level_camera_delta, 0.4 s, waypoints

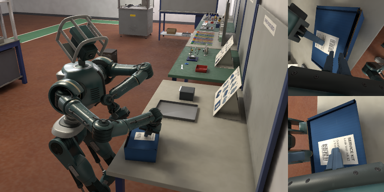R 24 808 1224, -20 86 47, 97 25 -5, 0. L -71 781 1241, 58 81 -9, -80 59 9, 15. Base. Camera 903, 1 42 91, 100 -1 0

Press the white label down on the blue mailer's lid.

R532495495500500500500 L521507499490503504485 B500500500
